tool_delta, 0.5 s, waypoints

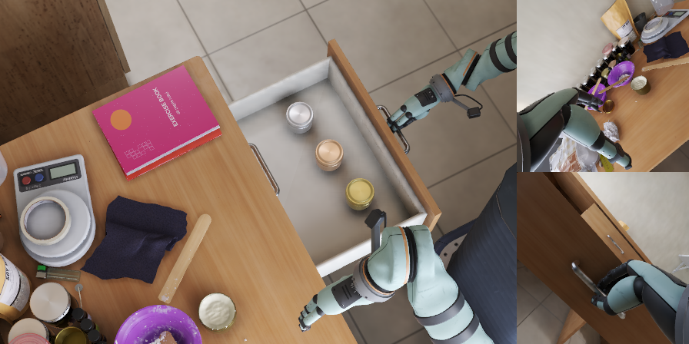R 249 1743 754, -51 82 -26, -73 -57 -37, 5, tips 14 33 103, 18 51 105, 5 49 106. L 74 1300 268, 1 100 0, 89 -1 45, 81, tips 13 10 103, 18 -89 104, 3 -89 105. Camera 1791, -3 94 35, 100 3 0

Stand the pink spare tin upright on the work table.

R499507465502500500526t499485501i500511500m498512499 L500500500500500500500
